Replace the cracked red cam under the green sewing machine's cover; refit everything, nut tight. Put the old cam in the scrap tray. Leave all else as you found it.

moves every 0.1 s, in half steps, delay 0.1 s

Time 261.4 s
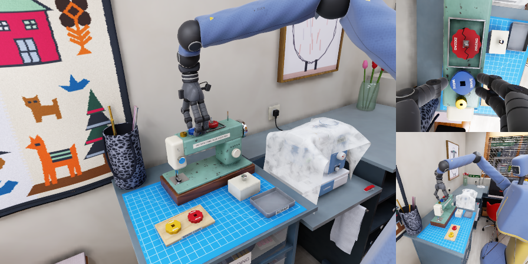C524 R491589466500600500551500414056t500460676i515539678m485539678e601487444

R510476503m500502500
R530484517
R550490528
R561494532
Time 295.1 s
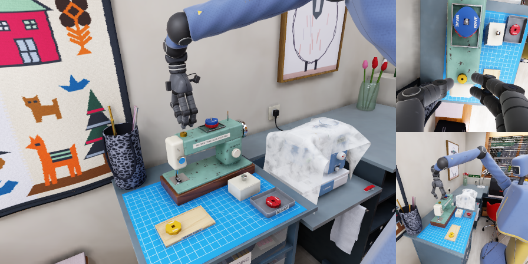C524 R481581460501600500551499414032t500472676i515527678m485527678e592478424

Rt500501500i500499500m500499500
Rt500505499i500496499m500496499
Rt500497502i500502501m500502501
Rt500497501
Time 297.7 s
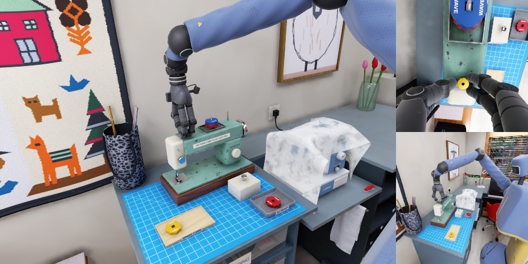C524 R480590460500600500551500414018t500478676i515519678m485519678e591482429

Rt500501500i500499500m500499500
Rt500505498i500497498m500496498
Rt500509496i500494497m500493497
R501494498t500511495i500492496m500491496
R501480498502496501500
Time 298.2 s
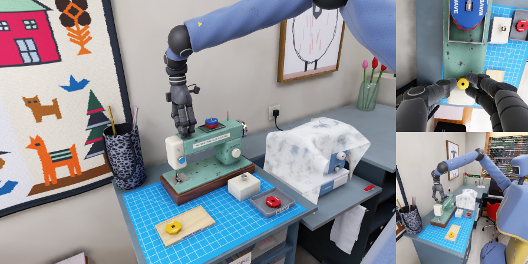C524 R480590460500600500551500414015t500480676i515517678m485518678e591482429

R501464498502488501500i500492498m500491497
R509456502500458500500t500510497i500493498
R519456508500428500500
R533464514500414500500
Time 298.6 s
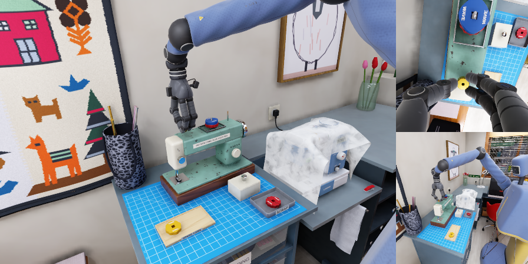C524 R481584460500600500563500423014t500480676i515516677m485517678e593478425

R543474520500410500500
R548484524500408500500
R548488527500410500500e527468473
R549490525500410500500
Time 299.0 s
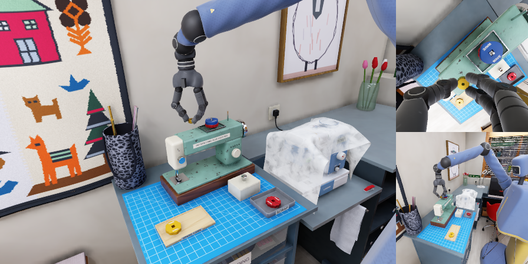C524 R490579465500600500598500481014t500480676i515516677m485517678e599469418

R548490524500410500500
R546494522500414500500
R545496521499418502500
R539496519499428502500e522492505
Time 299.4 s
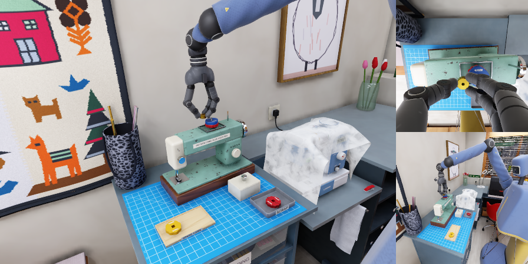C524 R501578471500600500588500547014t500480676i515516677m485517678e605462412

R533496517502438501500e522500518
R521498509500460500500e511502515
R507496501501486498500e499504507
R498496496501498498500
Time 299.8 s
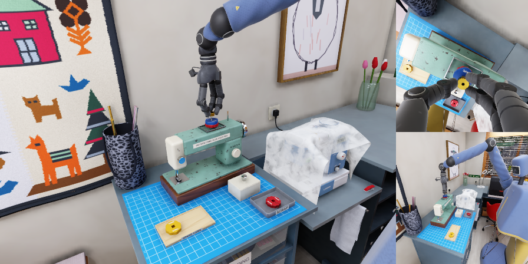C524 R508577475499600499558501581014t500480676i515516677m485517678e610460413

hold
Rt500511496m500490497
R498500499t500514495i500491497m500488496
R497504497t500514494m500488495
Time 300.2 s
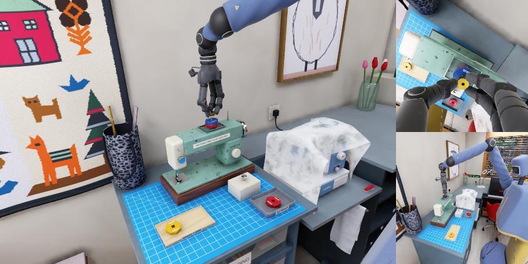C524 R508577475500600500557500582014t500480676i515516677m485517678e610460413

R497506497t500514494i500490497m500487495e498510519
R497504497500498500500t500514494e499510523
R500502497500488500500e500510518
R499502494500474500500e499510514
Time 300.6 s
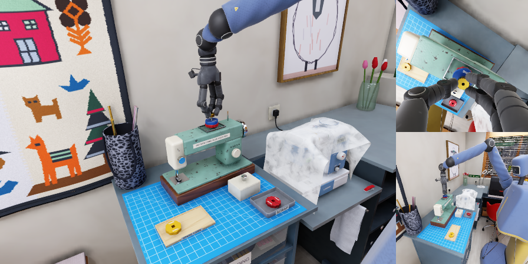C524 R508579475500600500557500582013t500481676i515516678m485517678e610461415

R501502496500466500500e499508514
R500502497500464500500e499508514
R500502497500464500500e499510514
R498500496500464500500e499510514
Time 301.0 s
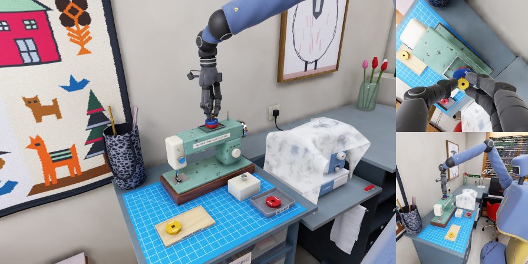C524 R508580475500600500536500593013t500481676i515516678m485517678e611462418

R500500497502464501500e497508513
R500502497503464500500e497508513
R501500496501476498500
hold
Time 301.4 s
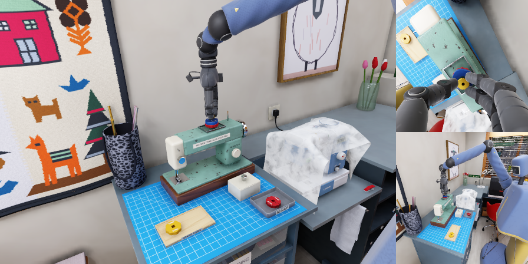C524 R508580475500600500508500600013t500481676i515516678m485517678e612463420

hold
R500498497500500500500
hold
R498500496t500513495i500491497m500488496
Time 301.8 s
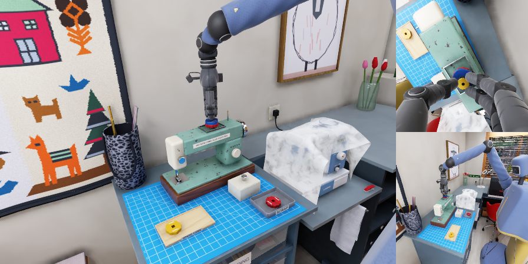C524 R508581475500600500505500600013t500481676i515516678m485517678e612463420

R498506496500502500500
R497506497500532500500t500511496i500492497m500489496
R498502499500578500500
R497500500500604500500
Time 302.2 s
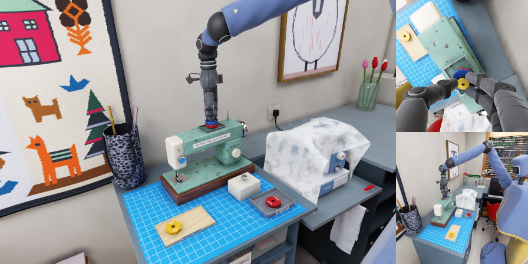C524 R508582475500600500515500599013t500481676i515516678m485517678e612464422

R497500500500608500500i500493497m500490496
R498500499500608500500
R498500499500610497500
R497500500500610497500
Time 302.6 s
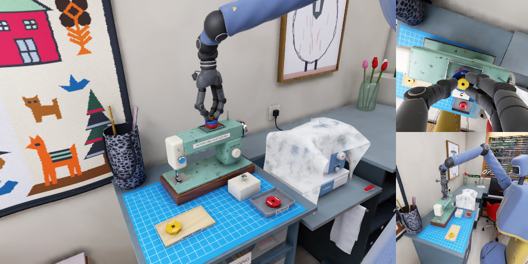C524 R508582475499600500581501558013t500481676i515516678m485517678e615470432

R498500499501610498500
R500500500500608500500
R500500500500606500500
R500500500501604498500
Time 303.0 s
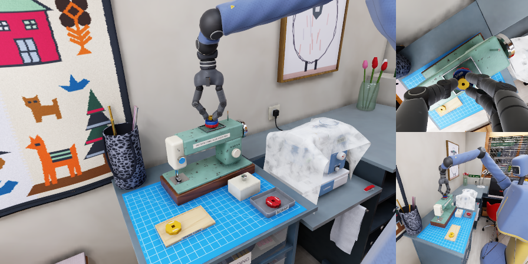C524 R507582476500600500598500479013t500481676i515516677m485518678e616477442

R501502498500604497500e493534533
R501502498498604499500
R501500498500602500500
R501500498501600498500
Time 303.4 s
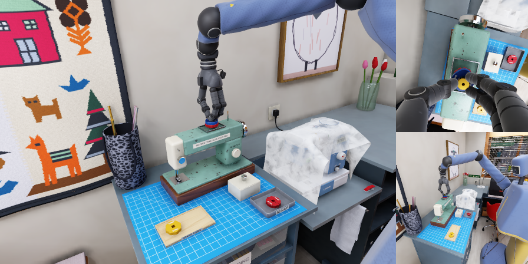C524 R508582476500600500553500415013t500481676i515516677m485518678e617484450

R501502498500600497500e492530522
R500502497498600499500
R501500496500598500500
R503502497501598498500
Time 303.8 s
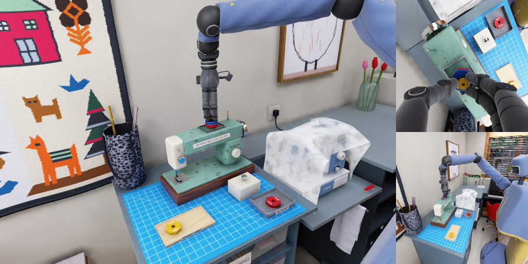C524 R508582476500600500480500402013t500481676i515516677m485518678e618490456

R500502497500598497500e491522514
R500502497498596499500e495510506
R501500496500596500500e497506503
R500500497501596498500e496506502
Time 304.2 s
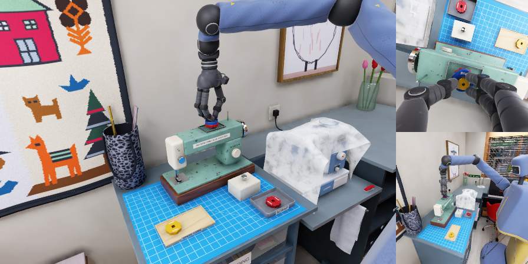C524 R509582476500600500419500441013t500481676i515516677m485518678e618494459

R498502496501594498500e493506502
R498502496500596500500e496504502
R498500496500596500500e496506502
R498500496500594500500e495506503
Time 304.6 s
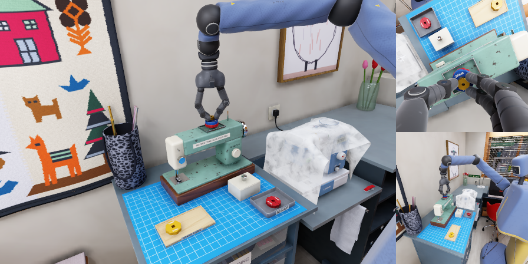C524 R509582475500600500401500510013t500481676i515516677m485518678e618494459

R497502497500594500500t500509496i500494498m500490497e496504502
R500502497500570500500t500504499i500497500m500496499e496500499
R500500497500534500500t500501500i500501500m500501500
R500500497500514500500t500499500i500502500m500502500e495498496
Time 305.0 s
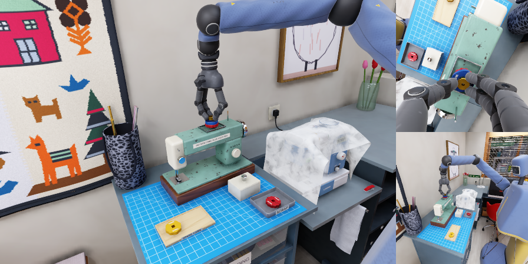C524 R508582475500600500426500568014t500480676i515516677m485518678e618493459

Rt500497500i500503500m500503500
R500500497t500496500i500504500m500504500
hold
Ri500503500m500503500
